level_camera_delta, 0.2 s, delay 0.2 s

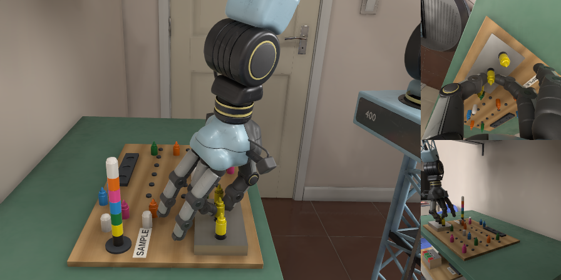R 29 357 556, -7 99 12, -85 0 -52, 10, tips 0 -18 174, 30 97 175, 0 16 176, -30 97 176. Camera 425, 1 39 92, 100 -3 0

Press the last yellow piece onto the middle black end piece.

R500511500500500500490t500530484i500498501m500455473r500499501
